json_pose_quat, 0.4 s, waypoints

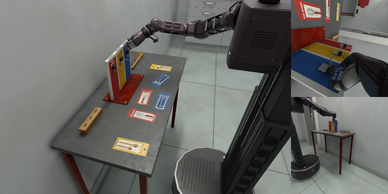R 645 -224 1001, 83 1 -55, -3 100 -2, 24, tips 13 14 104, 13 64 105, 5 36 62, -9 34 55, -18 33 50. Base. Camera 226 742 1459, 24 -74 -62, -95 -30 -1
{"arm": {"position": [0.645, -0.224, 1.001], "rotation": [0.474, -0.016, 0.880, -0.002], "gripper": 0.024, "thumb": [0.013, 0.014, 0.104], "index": [0.013, 0.064, 0.105], "middle": [0.005, 0.036, 0.062], "ring": [-0.009, 0.034, 0.055], "little": [-0.018, 0.033, 0.050]}, "base": [0.000, 0.000, 0.000]}

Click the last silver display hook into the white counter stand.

{"arm": {"position": [0.645, -0.244, 0.992], "rotation": [0.477, -0.005, 0.879, 0.003], "thumb": [0.011, 0.014, 0.104], "index": [0.012, 0.064, 0.105], "middle": [0.005, 0.037, 0.062], "ring": [-0.009, 0.034, 0.054], "little": [-0.017, 0.033, 0.049]}}
